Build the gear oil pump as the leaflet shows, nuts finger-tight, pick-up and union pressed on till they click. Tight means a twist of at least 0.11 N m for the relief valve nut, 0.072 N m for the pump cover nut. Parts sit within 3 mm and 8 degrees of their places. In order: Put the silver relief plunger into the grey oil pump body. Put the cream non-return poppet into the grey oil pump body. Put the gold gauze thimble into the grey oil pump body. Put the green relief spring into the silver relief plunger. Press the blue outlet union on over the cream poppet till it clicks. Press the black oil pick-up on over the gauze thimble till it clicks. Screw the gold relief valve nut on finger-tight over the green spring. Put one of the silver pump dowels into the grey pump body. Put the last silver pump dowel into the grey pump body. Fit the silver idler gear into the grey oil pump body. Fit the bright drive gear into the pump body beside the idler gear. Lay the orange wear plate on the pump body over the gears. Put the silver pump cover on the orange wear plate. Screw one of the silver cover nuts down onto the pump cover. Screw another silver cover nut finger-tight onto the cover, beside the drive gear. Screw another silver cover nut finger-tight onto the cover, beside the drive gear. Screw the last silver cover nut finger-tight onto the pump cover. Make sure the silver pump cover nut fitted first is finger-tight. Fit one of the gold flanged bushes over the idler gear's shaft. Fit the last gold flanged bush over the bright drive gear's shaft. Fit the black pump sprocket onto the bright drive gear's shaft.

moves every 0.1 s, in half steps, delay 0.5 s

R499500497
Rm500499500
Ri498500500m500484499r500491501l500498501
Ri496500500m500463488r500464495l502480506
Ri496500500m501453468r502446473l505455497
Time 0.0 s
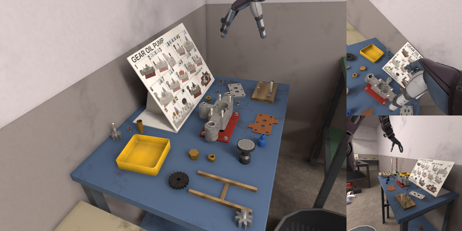C534 R541546406500600500408500539081t513490603i518589604m503590605r489590602l476588586e614482438

Ri497500500m502465463r502457456l506449473
Rl503468461
Rm501496489l502490471
Rm500499494l501499488
Rr500500496l501500495
Rm500500497r500500498l500500498e493510514
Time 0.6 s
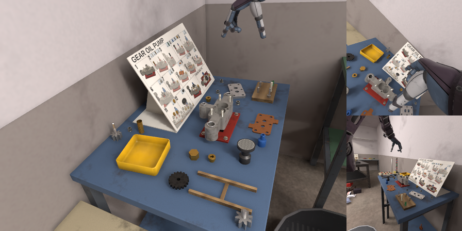C534 R541546406500600500408500539064t513490603i514589604m504545584r490542587l479554589e614482438

Rr500500498l500500498e481528536
Rr500500499l500500499e471542548
Re467550550
Re465554546
Rr500501499e468550537
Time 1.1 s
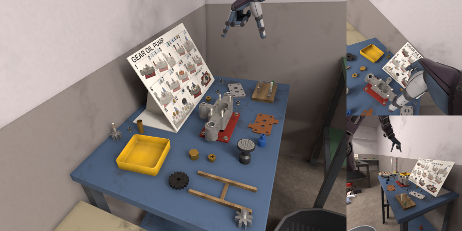C534 R541546406500600500408500539061t513489603i513589604m505536563r491533557l482532552e614482438

hold
hold
hold
R506504502500498500500t500504501i500496501
R512514508500496500500t500512501i500489501e514498512
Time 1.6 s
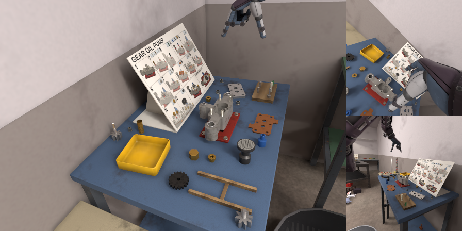C534 R541546406500600500408500539061t513489603i513589604m505537563r491533556l482532551e608492448

R524536525500488500500t500512501i500485501e533492522
R540556541500482500500t500513500i500487500e547498541
R553572557500478500500t500511500i500488500
R561582564500474500500t500512500i500488500
R560588566501472498500t500513500i500488500
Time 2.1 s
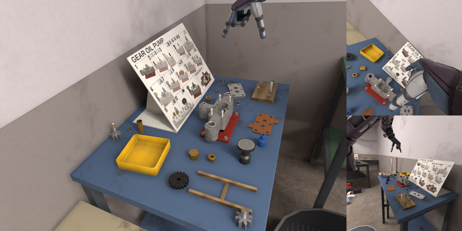C534 R542547406500600500408500538057t513492604i513586605m505537563r491534555l482532550e606496451

R560588566501472498500t500510500i500489500
R561586564501474498500t500509500i500495500
R562588565500474500500t500502500i500496500
R561588564500472500500t500503500e596614566
R561588564500472500500t500503499i500496499e607620552
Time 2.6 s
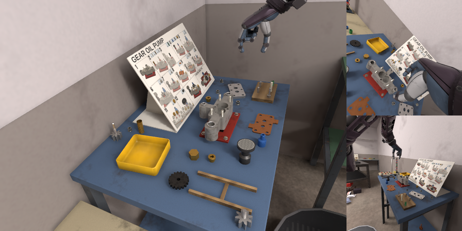C534 R553563419499600500402499521027t513511605i513565605m505537563r491534555l482532550e616500464

R560586566501474498500t500512497i501488497m500500498r500500498l500500498e610612532
R559584563501474498500t500504499i500497499m500500499r501500500l500500499e613594515
R554578560503476499500t501508498i501493498m500500498r500500499l500501498e604572502
R550570552502478501500t500495502i499507502m500500501r500500501l500500501
R533548537500484500500
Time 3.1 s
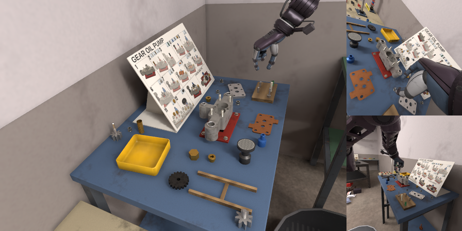C534 R568585436500600500400500497013t513521605i513556605m505536562r491534555l482532550e635523483

R517526518
R506510506
hold
hold
hold
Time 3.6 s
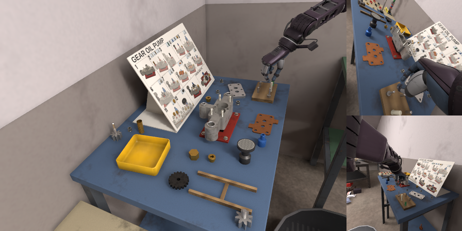C534 R582605451500600500403500477004t513527604i513551604m505536561r492534555l482533549e661545486

R499500497500498500500
R497500498
R496504499
R494510501503498499500
R494520501
R496526499
R499530497
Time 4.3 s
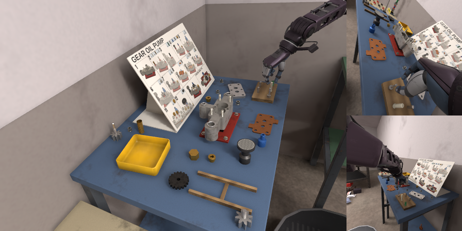C534 R584607453500600500403500474010t513523605i513555605m505537562r492534555l482532550e665547486

R499528497
R499520497
R499510497
R501504498
hold
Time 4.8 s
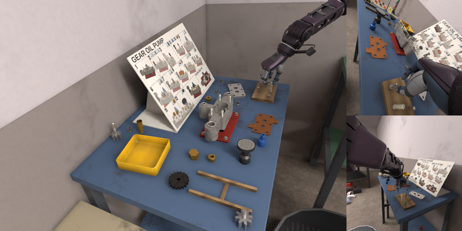C534 R582611454500600501404500473010t513523605i513555606m505537562r492534555l482533550e663547486

hold
hold
hold
hold
R498500496
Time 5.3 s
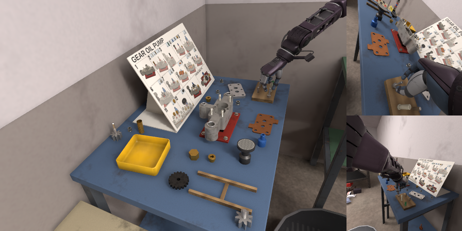C534 R583615453500600501404500473010t513523605i513555606m505537562r492534555l482533550e661547486

hold
hold
R499498497
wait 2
R501500498497500501500t500507500i501494500
hold
Rt500507500i501494500
R499500497500502500500t500503499i500497499
Rt500506498i500494498m500500498r500500499l501501499
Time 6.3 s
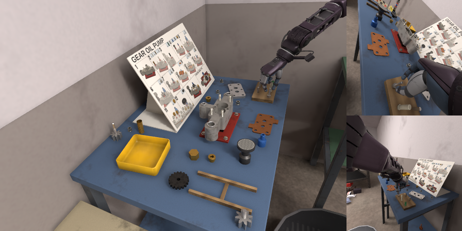C534 R582615453500600501404500473010t513523605i513555606m505537562r492534555l482533550e661547486

Rt500503499i500497499m499500500r499500500l501500500
Rt500504499i500496499m500500499r500500498l500500499
Rm500500498r500500498l500500498
hold
Rm500500497r500500498l501500498
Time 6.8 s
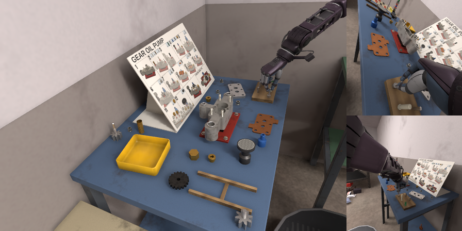C534 R583615453500600500404500473000t513530605i514549605m505537562r492534555l482533550e662548486

Rl500501498
Rr500501498
hold
hold
R500492500
R498480499
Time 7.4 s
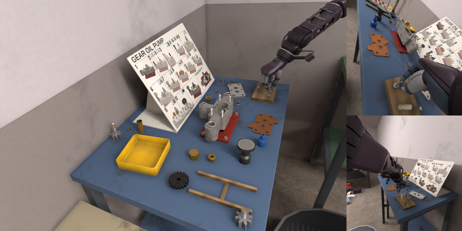C534 R583615453500600500403500474000t513531604i514547605m505537558r492534552l482533547e661548486

R498454496
R492430494
R466412487
R432404476499500502500
R387410461
R356422450499500502500
R348460443498500503500
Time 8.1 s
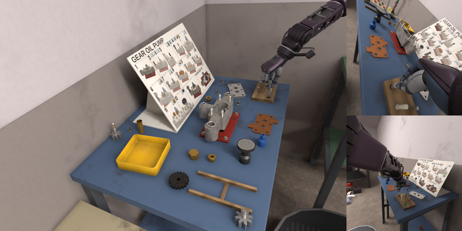C534 R583611453500600500403500474000t513531604i514547605m505537558r492535551l482534546e663547486

R363500443
R402530456499500504500
R443540474
R476530489
hold
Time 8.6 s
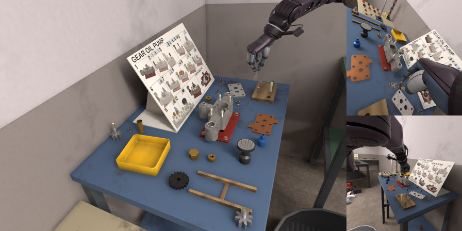C534 R562589447499600499404499474000t513531604i514547605m505537558r492535551l482534546e642536487

hold
hold
hold
hold
R501500498
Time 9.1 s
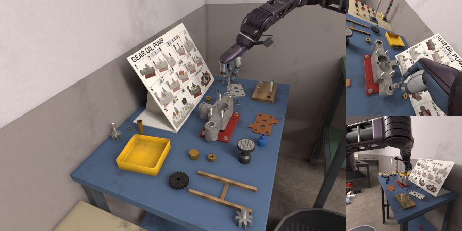C534 R540594438497600498404497474000t513531604i514547605m505537558r492535551l482534546e618536481

R501502498502500501500
R501506498e500496500
R501510498
R501510498502498501500
R501512498
